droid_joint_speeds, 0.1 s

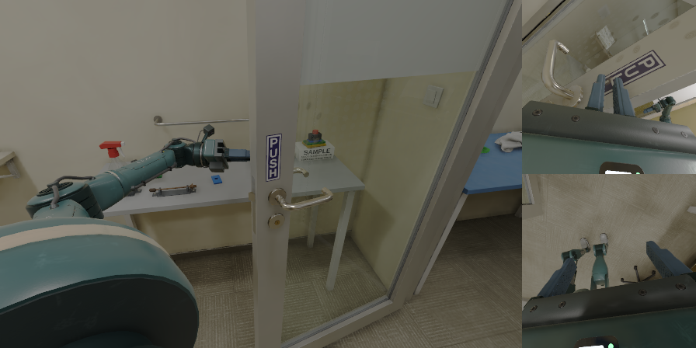R joints 77 64 -61 122 95 -108 57, 370 -272 1095, 0 0 -100, 0 -100 0, 110. L joints 14 74 -11 62 -14 71 131, 498 513 1124, 68 -73 -1, -51 -48 71, 14. Torso joints 460. Base. Head 46 30. Camera 92 65 1413, 61 62 -50, 72 -70 0

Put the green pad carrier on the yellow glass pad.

[0.00, 0.01, 0.00, 0.02, 0.01, 0.00, 0.01, 0.00, -0.14, 0.04, 0.07, 0.08, 0.08, -0.04, -0.04, 0.87, 0.000, 0.000, 0.000, 0.00, 0.00, 0.00]
